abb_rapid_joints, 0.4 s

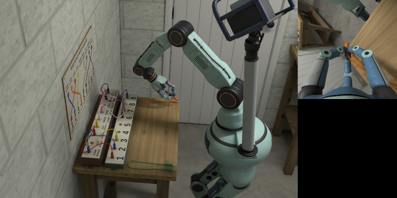R joints 26 37 101 -17 77 -18, 262 -234 76, -71 -3 -71, 71 1 -71, 2, tips 0 -11 147, 8 5 146, -6 5 146. Torso joints 275. Base. Camera 253 1469 1239, 7 -82 -57, -100 -9 2
MoveAbsJ [26.1,36.6,100.9,-17.4,76.6,-17.8], vmax, fine, tool0;
g_MoveTo 2.2;
Set_thumb [0.0,-10.6,146.5];
Set_index [7.6,5.0,146.4];
Set_middle [-5.8,5.0,146.3];
Set_torso [275.0];
Set_base [0.0,0.0,0.0];

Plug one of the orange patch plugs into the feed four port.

MoveAbsJ [14.9,25.3,108.4,-14.4,76.5,0.3], vmax, fine, tool0;
g_MoveTo 0.0;
Set_thumb [0.0,-4.7,143.5];
Set_index [2.2,0.8,143.5];
Set_middle [-2.5,1.8,144.1];
Set_base [0.1,0.0,0.0];
